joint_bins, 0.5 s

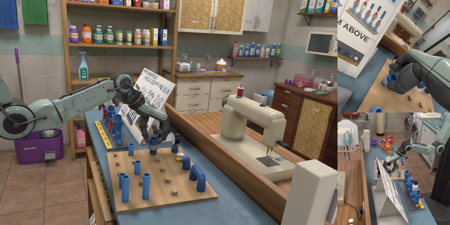R joints 23 17 91 -14 -71 21, 638 -270 74, 3 -3 -100, 71 -70 4, 24, tips 19 31 149, 31 74 150, 8 74 150, -13 48 79. Torso joints 754. Camera -170 -747 500, 84 44 -32, 48 -88 6

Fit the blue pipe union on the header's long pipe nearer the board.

128 129 132 128 124 127 14 129 139 126 128 121 126 127 126 126 128 129 123 128
